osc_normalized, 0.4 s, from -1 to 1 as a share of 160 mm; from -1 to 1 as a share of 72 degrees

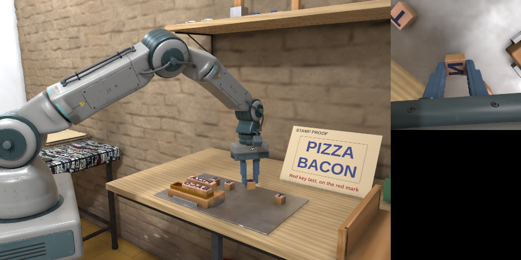R 693 46 61, 1 -3 -100, -98 21 -1, 27. Base. Camera 143 -803 433, 39 90 -20, 92 -40 -2

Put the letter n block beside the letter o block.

[-0.289, 0.139, 0.198, -0.089, -0.169, 0.116, 1.00, 0.000, 0.000, 0.000]
